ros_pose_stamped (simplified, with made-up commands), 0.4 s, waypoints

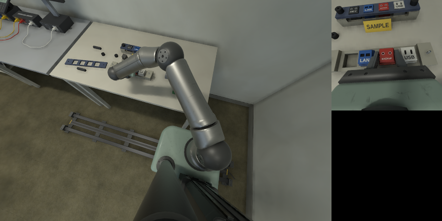R 466 555 42, 74 0 -67, 1 -100 0, 44. Base. Camera -14 167 687, 35 11 -93, 29 -96 0
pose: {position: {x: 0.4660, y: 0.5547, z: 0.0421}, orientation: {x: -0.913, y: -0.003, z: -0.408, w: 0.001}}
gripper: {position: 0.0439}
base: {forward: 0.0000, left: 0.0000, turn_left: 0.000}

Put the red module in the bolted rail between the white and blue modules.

pose: {position: {x: 0.4654, y: 0.5544, z: 0.0385}, orientation: {x: -0.913, y: -0.003, z: -0.407, w: 0.001}}
gripper: {position: 0.0539}
base: {forward: 0.0000, left: 0.0001, turn_left: 0.000}
